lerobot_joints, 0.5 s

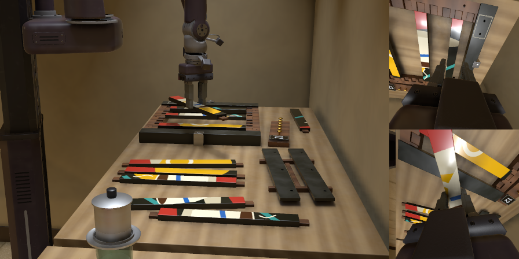R joints -24 59 1 118 6 1 -89, 366 -55 131, 0 0 -100, 96 28 0, 34. L joints 15 45 31 83 0 21 144, 454 294 152, 0 0 -100, 36 93 0, 41. Torso joints 892. Base. Camera 8 -1497 456, 23 94 -26, 97 -24 0
{"right_j1.pos": -23.6, "right_j2.pos": 59.2, "right_j3.pos": 1.3, "right_j4.pos": 118.2, "right_j5.pos": 6.1, "right_j6.pos": 1.4, "right_j7.pos": -88.9, "right_grip.pos": 36, "left_j1.pos": 14.9, "left_j2.pos": 44.5, "left_j3.pos": 30.6, "left_j4.pos": 83.4, "left_j5.pos": 0.0, "left_j6.pos": 21.3, "left_j7.pos": 143.6, "left_grip.pos": 43, "t1.pos": 891.7, "forward.pos": 0.0, "left.pos": 0.0, "turn_left.pos": 0.0}

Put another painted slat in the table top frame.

{"right_j1.pos": -30.3, "right_j2.pos": 62.9, "right_j3.pos": -2.8, "right_j4.pos": 109.1, "right_j5.pos": -3.0, "right_j6.pos": 10.8, "right_j7.pos": -92.5, "right_grip.pos": 25, "left_j1.pos": 15.0, "left_j2.pos": 44.6, "left_j3.pos": 30.6, "left_j4.pos": 83.4, "left_j5.pos": 0.1, "left_j6.pos": 21.4, "left_j7.pos": 143.5, "left_grip.pos": 43, "t1.pos": 891.7, "forward.pos": 0.1, "left.pos": 0.0, "turn_left.pos": 0.0}
